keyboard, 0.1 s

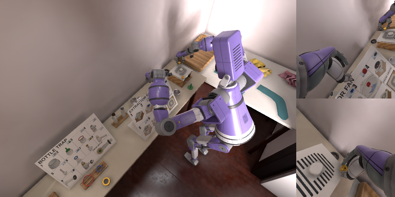R 264 1120 1175, -1 100 0, -92 0 39, 17, tips 14 29 125, 24 60 125, 6 61 125, -11 43 56. L 10 914 758, 0 100 0, 42 0 -91, 33, tips 15 -23 124, 24 -71 126, 7 -71 125, -10 -40 66. Base. Camera 2097, -2 82 57, 100 2 0

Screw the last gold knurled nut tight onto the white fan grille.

R> x15
